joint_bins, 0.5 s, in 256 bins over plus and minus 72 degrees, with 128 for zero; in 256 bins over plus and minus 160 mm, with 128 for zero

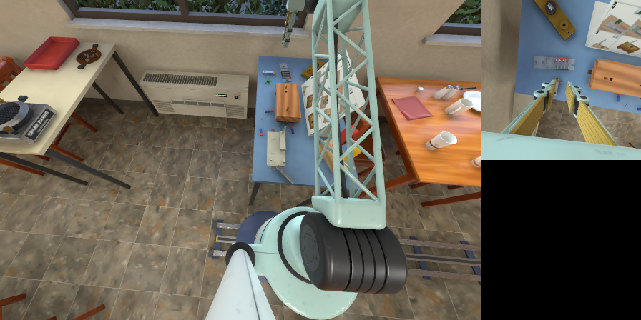R joints -1 68 33 -1 80 89, 1113 7 231, -2 -1 -100, -100 -4 2, 29. Torso joints 235. Base. Camera 42 214 792, 43 3 -90, 6 -100 0

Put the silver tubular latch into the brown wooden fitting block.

128 139 128 129 117 130 42 128 128 128 128
